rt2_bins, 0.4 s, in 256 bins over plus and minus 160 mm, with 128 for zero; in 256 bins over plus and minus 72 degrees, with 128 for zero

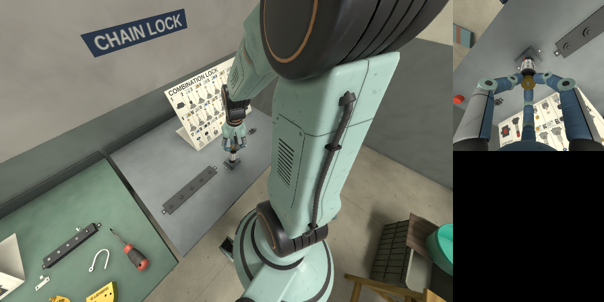R 289 -148 135, -1 0 -100, 94 35 -1, 20, tips 0 -19 146, 15 8 145, -15 9 145. Base. Camera 24 158 672, 41 -41 -82, -71 -71 0

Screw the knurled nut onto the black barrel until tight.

0 128 128 128 128 128 48 246 128 128 128 128 128 128 128 128 128 128 128 128
